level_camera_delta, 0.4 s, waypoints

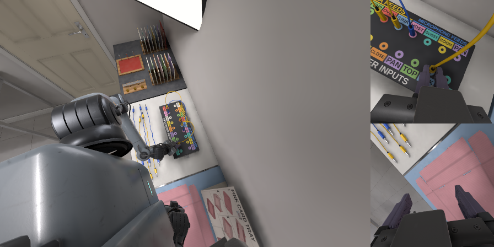R -85 765 -159, -27 96 5, 95 28 -17, 94. L -56 895 198, 49 78 39, 61 2 -79, 15. Head 64 68. Camera 993, 0 93 37, 100 0 0

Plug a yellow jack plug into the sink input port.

R500500500 L500520500500500501485
